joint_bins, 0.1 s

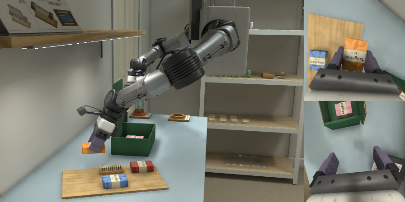R joints 57 69 -86 133 -110 50 -15, 349 -210 174, 11 49 -87, 98 -21 0, 94. L joints 70 59 -103 108 -142 56 78, 516 331 109, 47 7 -88, 14 -99 0, 55. Torso joints 651. Base. Camera 419 1539 524, -9 -97 -21, -100 8 2

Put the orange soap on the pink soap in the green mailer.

128 128 128 128 128 128 128 255 127 131 129 144 123 137 132 121 128 128 128 128
